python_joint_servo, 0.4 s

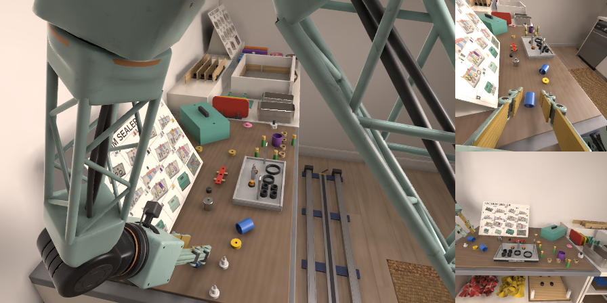R joints 0 34 125 -56 55 156, 563 -230 86, -23 -68 -70, -95 31 0, 49. Torso joints 69. Base. Camera 387 226 674, 17 -82 -55, -97 -22 2
arm.servo_j([0.001, 0.598, 2.190, -0.982, 0.953, 2.723])
arm.gripper.move(0.049)
torso.move(0.069)
base.move(0.000, 0.000, 0.000)

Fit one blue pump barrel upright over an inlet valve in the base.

arm.servo_j([0.005, 0.600, 2.191, -0.983, 0.942, 2.722])
